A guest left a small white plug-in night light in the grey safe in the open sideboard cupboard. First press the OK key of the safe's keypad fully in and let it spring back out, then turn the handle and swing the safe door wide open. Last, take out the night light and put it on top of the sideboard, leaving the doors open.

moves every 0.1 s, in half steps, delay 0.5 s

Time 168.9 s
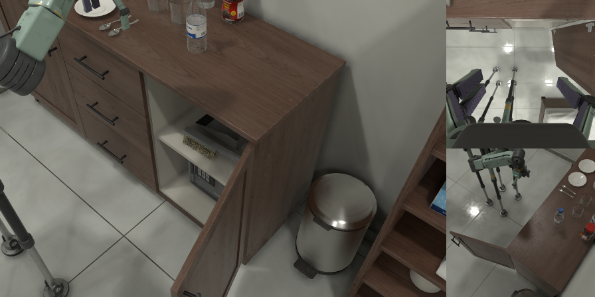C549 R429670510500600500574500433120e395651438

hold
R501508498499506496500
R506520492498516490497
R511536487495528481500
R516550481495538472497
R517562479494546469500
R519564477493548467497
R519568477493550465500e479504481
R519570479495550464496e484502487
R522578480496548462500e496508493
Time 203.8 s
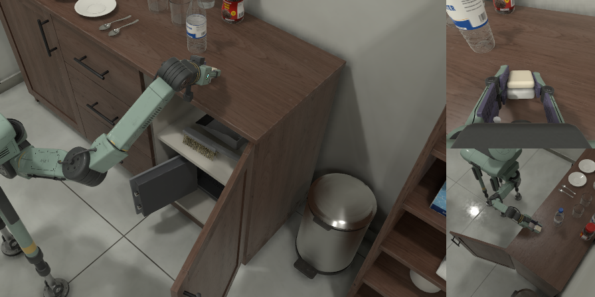C549 R493730532535556575591500458041e408751454

R499488494515500494500
R495478489530500486500
R494482483537500482500
R492490485539500482500
R491496482541500481500
R491496482539498482500
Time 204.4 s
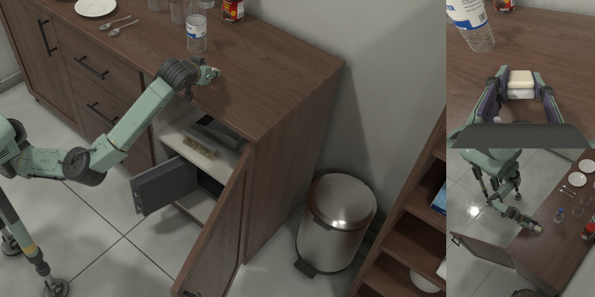C549 R493730533535555576591500458040e408751454

R491496482537498482500
R494500485533498483500
R495508489522500490500
R498516499
R498518500
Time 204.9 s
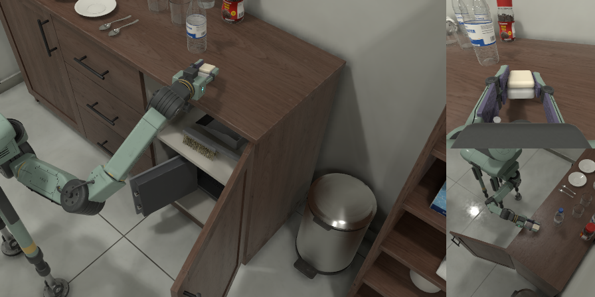C549 R491726528542521588590500457040e406768440

R500518500
hold
hold
hold
hold
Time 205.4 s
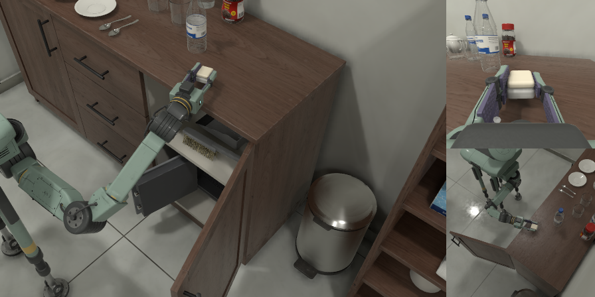C549 R490728526542500591591500458040e404786436

R500504500
R500502500
R500502500498500500535
hold
hold
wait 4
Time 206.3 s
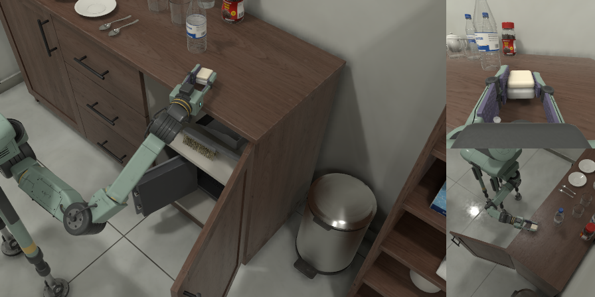C549 R490729526542500591591500458042e404787435

hold
R497500497
R491498480
R481494457
R472486433498500500500
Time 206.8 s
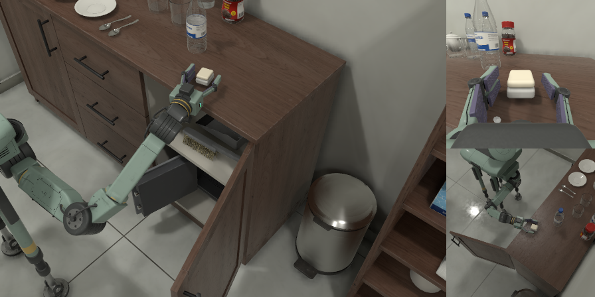C549 R490729526542500591591500458076e404787435

R467480420e470504471
R468476415494498501500
R470476415495498503500
R476476432495500503500
R483484451
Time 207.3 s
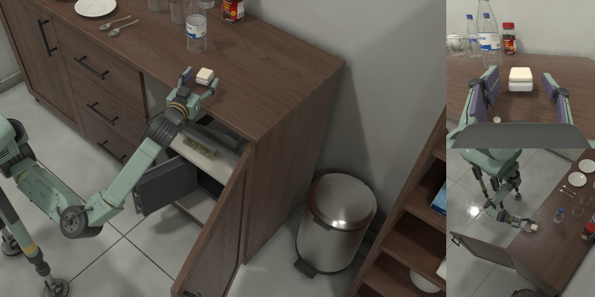C549 R487728520542500591591500458076e402788433

R492490475
R498498490498500500500
hold
R500500500
hold
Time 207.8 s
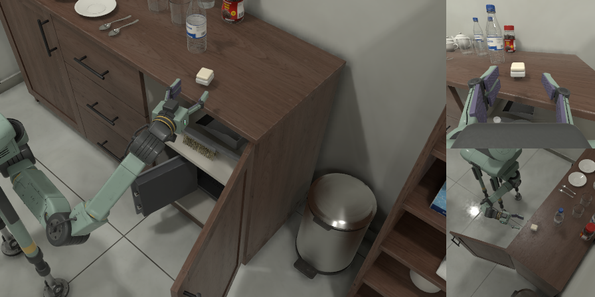C549 R479722498542505591591500458076e394785425

hold
hold
hold
hold
hold
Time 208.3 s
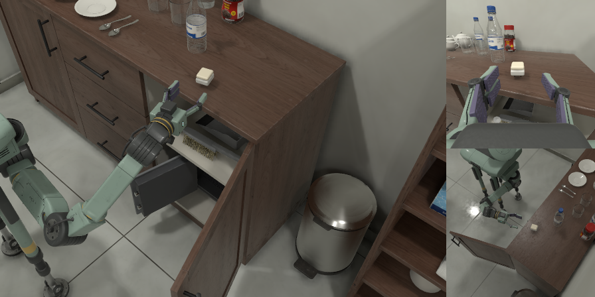C549 R479722497542505590591500458076e393784425

hold
hold
hold
hold
hold
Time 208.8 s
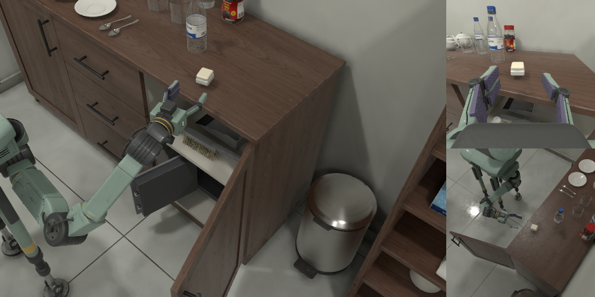C549 R479722497542505590591500458076e393784425

done
